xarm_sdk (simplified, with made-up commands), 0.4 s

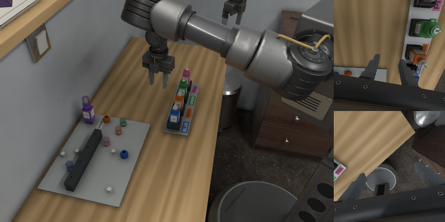R 541 -265 204, 0 0 -100, 0 -100 0, 110. L 547 203 130, 0 0 -100, -94 -35 0, 43. Base. Camera -69 847 815, 48 -55 -68, -73 -68 3
right.set_servo_cartesian([541.1, -265.2, 203.7, -180.0, 0.0, 0.0])
right.set_gripper_position(850)
left.set_servo_cartesian([547.3, 203.3, 129.6, 180.0, -0.1, -69.7])
left.set_gripper_position(335)
base.move(0.0, 0.0, 0.0)

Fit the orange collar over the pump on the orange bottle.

right.set_servo_cartesian([541.1, -265.4, 203.6, -180.0, 0.0, 0.0])
left.set_servo_cartesian([567.5, 251.2, 116.6, 179.9, -0.1, -36.1])
base.move(0.1, 0.0, 0.0)
